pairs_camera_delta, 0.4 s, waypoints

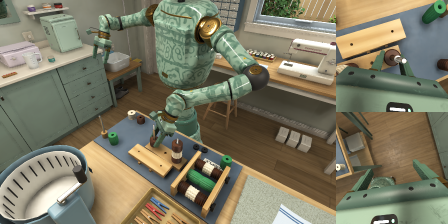R -410 -317 1100, -30 90 30, -73 -42 53, 110. L -57 124 797, -46 80 39, -37 -57 73, 40. Base. Camera 650, 0 -79 -62

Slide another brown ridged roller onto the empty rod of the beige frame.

R: position x=+0 y=+0 z=+0 | L: position x=+0 y=+10 z=+7 rotation rx=-0.1 ry=+0.0 rz=+0.0 grip=-10 | base forward=+0 left=+0 turn_left=+0.0
